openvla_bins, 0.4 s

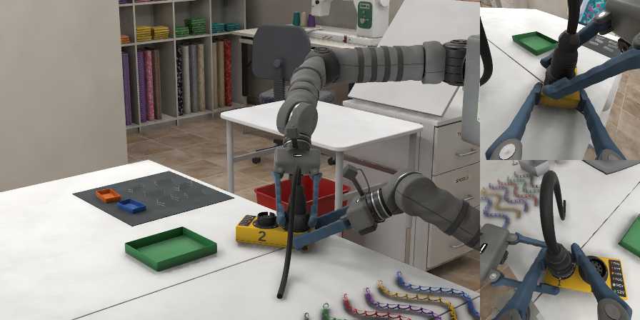R 120 123 1661, -4 86 -51, -100 -4 1, 49. L 138 158 1687, -84 37 39, 30 -28 91, 74. Camera 661, -1 -96 -29

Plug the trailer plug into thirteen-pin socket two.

127 128 128 128 132 112 81 128 128 128 128 128 128 133
